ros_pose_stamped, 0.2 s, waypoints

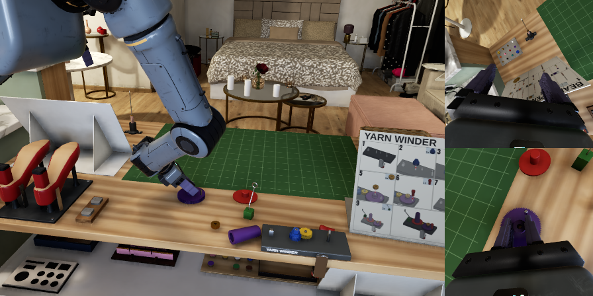R 435 -156 35, 46 -45 -77, -69 -72 0, 27. L 532 336 411, 51 24 -83, -34 -83 -45, 94. Base. Camera -446 -650 661, 83 36 -43, 41 -91 2
right_pose: {position: {x: 0.4345, y: -0.1558, z: 0.0349}, orientation: {x: 0.871, y: -0.351, z: 0.318, w: 0.129}}
right_gripper: {position: 0.0268}
left_pose: {position: {x: 0.5323, y: 0.3356, z: 0.4106}, orientation: {x: -0.928, y: 0.229, z: -0.231, w: 0.184}}
left_gripper: {position: 0.0940}
base: {forward: 0.0000, left: 0.0000, turn_left: 0.000}

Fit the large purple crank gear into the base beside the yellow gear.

right_pose: {position: {x: 0.4348, y: -0.1590, z: 0.0519}, orientation: {x: 0.870, y: -0.354, z: 0.317, w: 0.128}}
right_gripper: {position: 0.0009}
left_pose: {position: {x: 0.5324, y: 0.3355, z: 0.4107}, orientation: {x: -0.928, y: 0.229, z: -0.231, w: 0.184}}
base: {forward: -0.0001, left: 0.0001, turn_left: 0.000}
